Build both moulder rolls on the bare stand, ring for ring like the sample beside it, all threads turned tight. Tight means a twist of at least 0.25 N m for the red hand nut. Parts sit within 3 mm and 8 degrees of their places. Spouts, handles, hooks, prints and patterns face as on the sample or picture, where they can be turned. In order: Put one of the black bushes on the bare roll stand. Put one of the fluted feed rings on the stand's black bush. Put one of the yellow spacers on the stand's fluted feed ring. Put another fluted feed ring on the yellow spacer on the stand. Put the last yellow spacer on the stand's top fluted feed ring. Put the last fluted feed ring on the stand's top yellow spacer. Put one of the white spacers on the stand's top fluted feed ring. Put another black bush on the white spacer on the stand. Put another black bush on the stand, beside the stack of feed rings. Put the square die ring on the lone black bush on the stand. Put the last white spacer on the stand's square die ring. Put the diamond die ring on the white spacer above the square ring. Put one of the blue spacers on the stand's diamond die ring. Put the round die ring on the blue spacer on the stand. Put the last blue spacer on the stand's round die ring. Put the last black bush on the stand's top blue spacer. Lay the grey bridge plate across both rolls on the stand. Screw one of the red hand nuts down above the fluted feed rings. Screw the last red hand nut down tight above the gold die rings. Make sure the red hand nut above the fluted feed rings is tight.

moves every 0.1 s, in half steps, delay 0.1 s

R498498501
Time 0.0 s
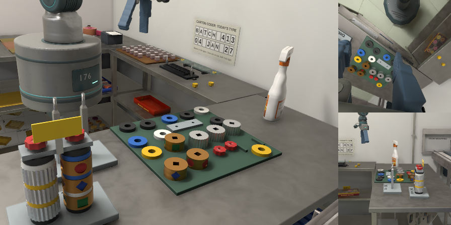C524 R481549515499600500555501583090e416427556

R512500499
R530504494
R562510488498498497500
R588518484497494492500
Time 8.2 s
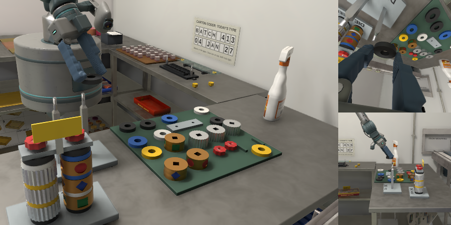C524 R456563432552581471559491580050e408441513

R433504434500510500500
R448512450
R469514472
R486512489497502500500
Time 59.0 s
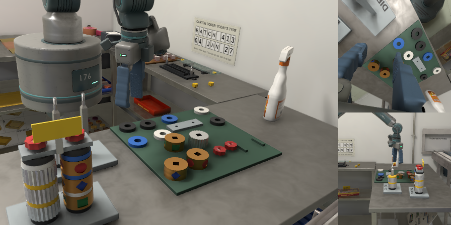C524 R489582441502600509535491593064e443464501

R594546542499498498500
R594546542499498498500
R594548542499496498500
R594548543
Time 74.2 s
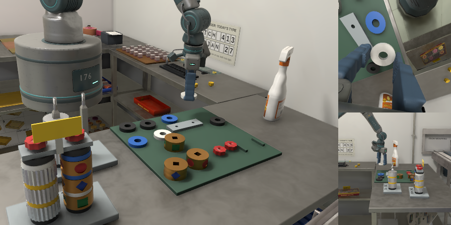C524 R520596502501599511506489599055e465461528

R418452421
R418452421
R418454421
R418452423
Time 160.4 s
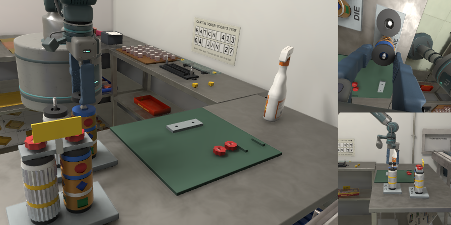C524 R447578430494599509448489585053e424458497

R501524503
R500512504
R499504502500500500510
R499500502500500500505
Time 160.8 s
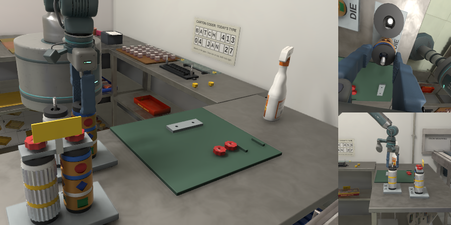C524 R447582430494599509448489585053e425459496

hold
hold
hold
hold
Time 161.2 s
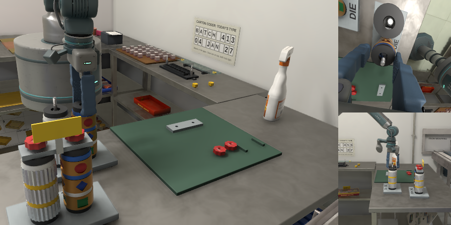C524 R447582430494599509448489585058e425460495

hold
hold
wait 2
R497494505
R500490509
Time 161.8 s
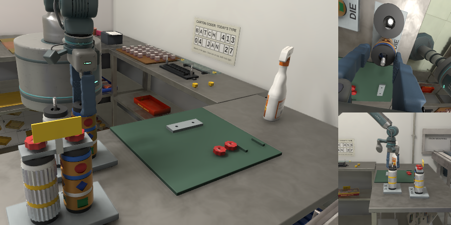C524 R447582430494599509448489585058e425460495

R512482516
R531476526
R557472542
R578474558
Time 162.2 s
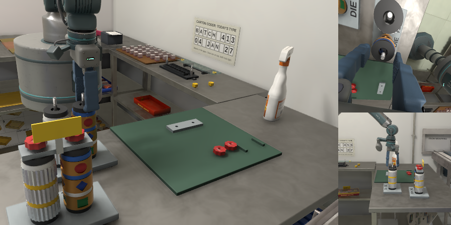C524 R451579433494599509448489585058e427457499

R591488567
R592506573500498500494
R589524571
R587534570
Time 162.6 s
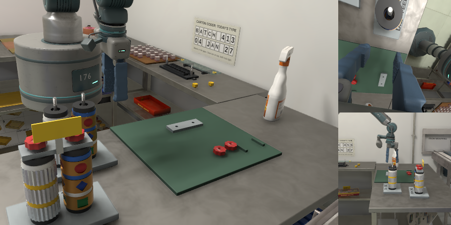C524 R471579448493599508447490584052e436455506

R585542570
R584544572
R584546572499498497500
R584546571
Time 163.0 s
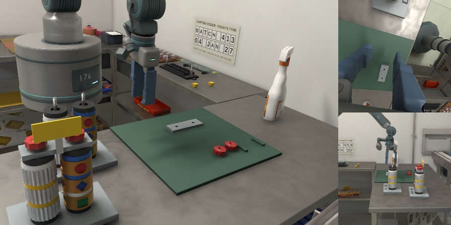C524 R489588461494599508447490584052e447459510

R584546570
R582546570
R583548568
R580548566499498497500
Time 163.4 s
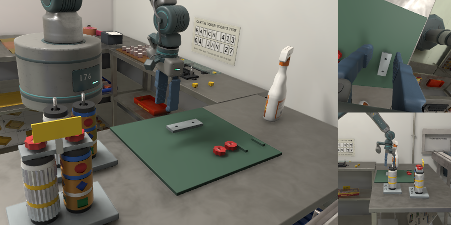C524 R503597473494600508446490584052e459466514

R569544557
R552538546
R530526527
R515516514
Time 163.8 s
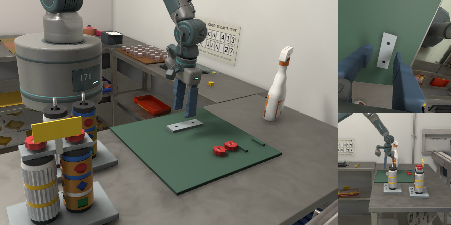C524 R516606484494600507446491583052e468472517

R504506505
hold
hold
hold
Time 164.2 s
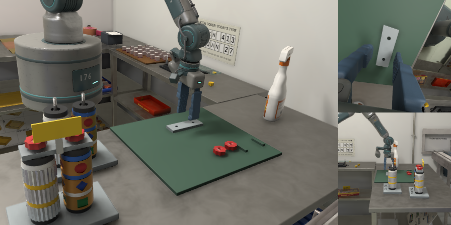C524 R518608484495600507445491583052e468473518

hold
R498496499
R497496498
hold
R497498501
hold
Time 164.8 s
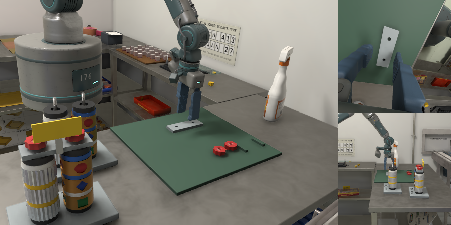C524 R518608484495600507445491583052e468473517

hold
R499518502
R499536502
R499542502
R499532502
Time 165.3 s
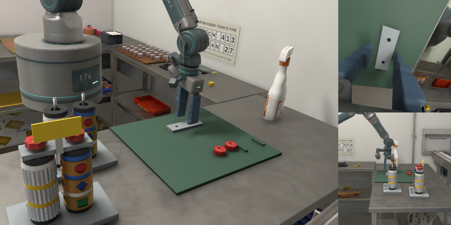C524 R518614484495600507445491583052e470477516

R497524501
R497520501
R500512500
R499506502
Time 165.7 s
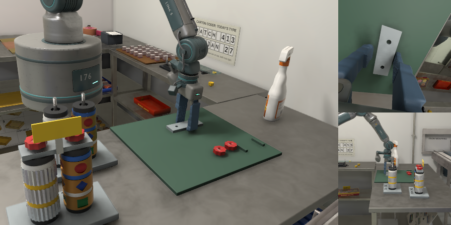C524 R518618484495600507445491583052e471480515

hold
hold
hold
R497498501500500500479
hold
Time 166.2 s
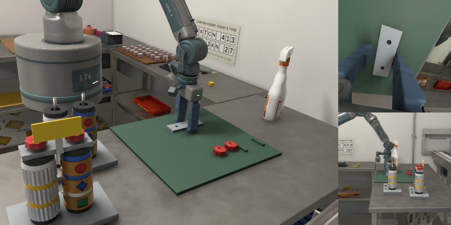C524 R518618484495600507445491583052e472480515

hold
hold
hold
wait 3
R499478502
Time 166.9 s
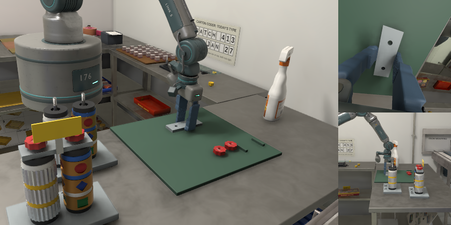C524 R517618484495600507445491583040e471480515

R497454498
R482424487
R464410474
R444410458
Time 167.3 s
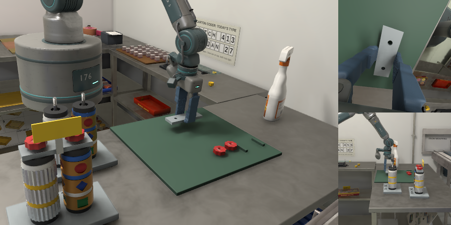C524 R514606482495600507445492583040e466471516

R431422448
R423430441
R423430441
R424428439499498502500
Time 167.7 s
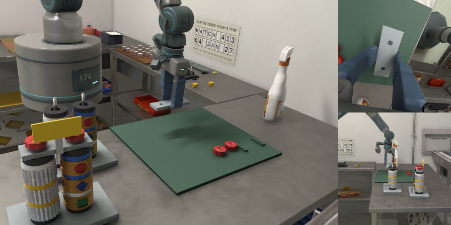C524 R498590469495600507445491583040e454461514

R423430441
R422434440
R419436440
R419440437499498502500
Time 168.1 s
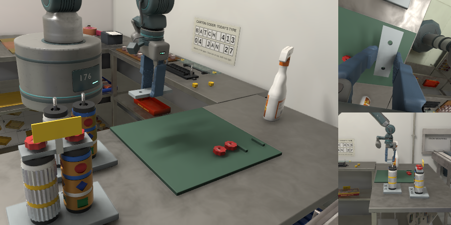C524 R484579458495600507445491583040e442454511

R417444436
R414452434
R411460434
R411466431500498500500
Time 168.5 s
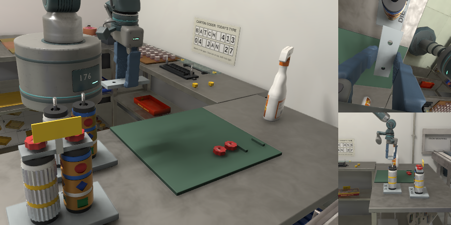C524 R467569444495600507444491582040e431451508

R411472431
R409480430
R410490432
R423502443
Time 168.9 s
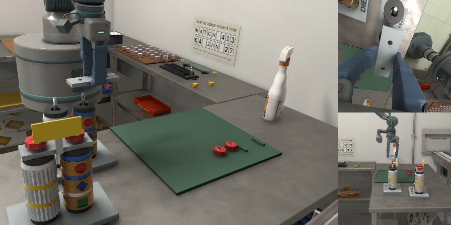C524 R449566430495600508443491582040e423453502

R440510456
R465514476
R483514489
hold
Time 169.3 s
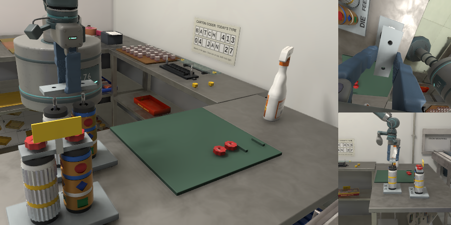C524 R441569423495600508443490582040e420456497

R499502502
hold
hold
hold
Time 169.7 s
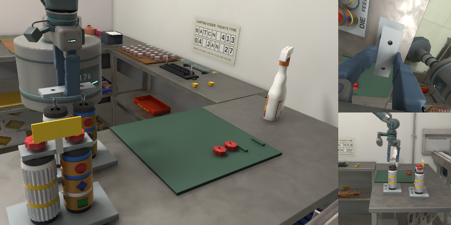C524 R440570423494600508443491582040e420456497

hold
hold
R501494506
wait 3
R501504506
R501510506499500502500
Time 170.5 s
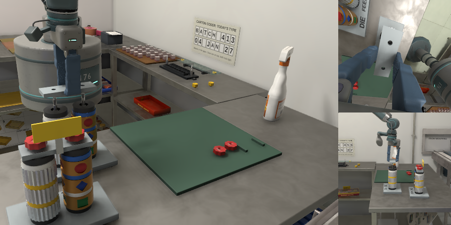C524 R441569424494600508443491582040e420456497

R501512506
R501510503
R500512504
R498516503
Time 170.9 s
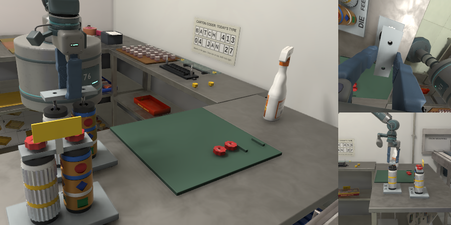C524 R441572424494600507443491582040e420457497

R498520503
R498522503
R498524503
hold
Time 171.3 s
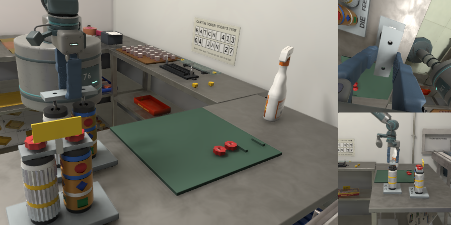C524 R441572424495600506443493582040e420457496

hold
R500506504
R498492503
R498488503
